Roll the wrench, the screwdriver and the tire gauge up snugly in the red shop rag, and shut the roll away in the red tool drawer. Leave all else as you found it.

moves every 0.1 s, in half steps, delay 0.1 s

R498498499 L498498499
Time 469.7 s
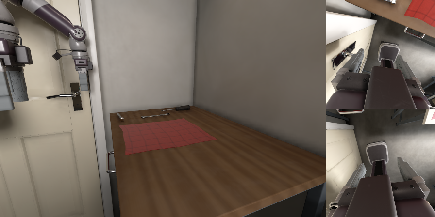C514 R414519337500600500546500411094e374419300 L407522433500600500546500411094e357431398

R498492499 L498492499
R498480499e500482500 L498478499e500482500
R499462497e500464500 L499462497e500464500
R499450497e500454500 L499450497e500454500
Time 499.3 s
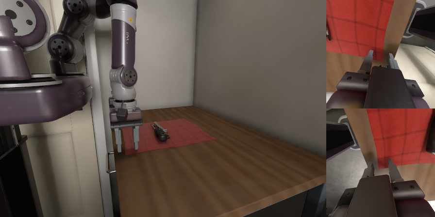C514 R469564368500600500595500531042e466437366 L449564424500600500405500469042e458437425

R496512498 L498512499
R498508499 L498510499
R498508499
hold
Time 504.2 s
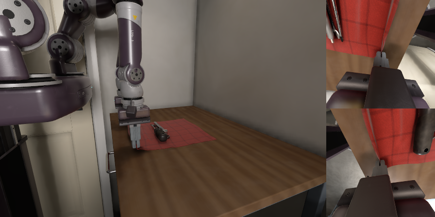C514 R476561371501600500595499530002e469434365 L456561426501600500405501469002e457434426

R550438515499498502500 L552430516499500502500
R562444519 L566436520
R571462523 L576456523
R575480525 L581480525
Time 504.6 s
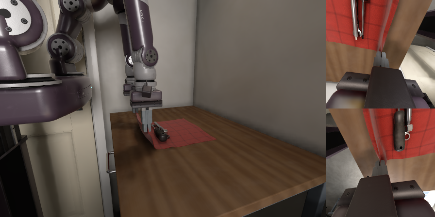C514 R486548374499600500595501531002e469425360 L467548429500600500405500469002e450423427

R573502524e546514515 L580504527e513510506
R569518522e533510514 L577518525e541536515
R558534519e545540517 L565532522e529520509
R548542516e524526509 L550544515e549548514
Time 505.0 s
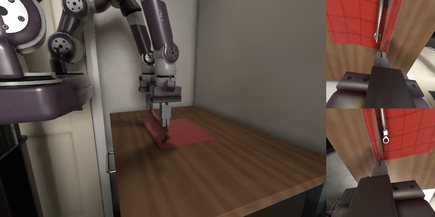C514 R502547379499600500595501531002e476428362 L484547435499600499405499469002e454426429

R534548512e537550515 L535550510e528528507
R523550507e531550515 L523554507e538552509
R512548503e525544512 L512548503e528544507
R503538499e515534510 L504538500e522534504
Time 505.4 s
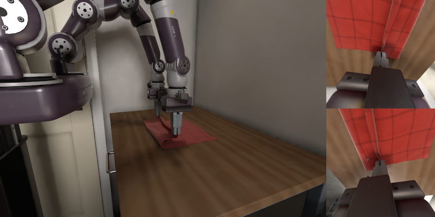C514 R510557382499600500595501531002e483438365 L492557438499600500405499469002e463437432

R498520499e509518504 L499520497e511520501
R496506498e504508502 L496506498e504508500
Re502504501 Le502502501
hold
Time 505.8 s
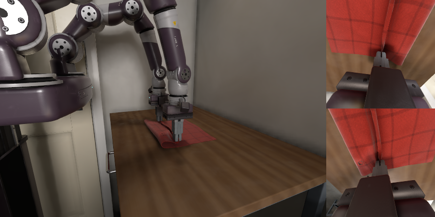C514 R511562382499600500595501531002e485442366 L493562438500600500405500469002e465441432

hold
hold
R498498499500500500518 L498498499500500500518
R498498499
hold
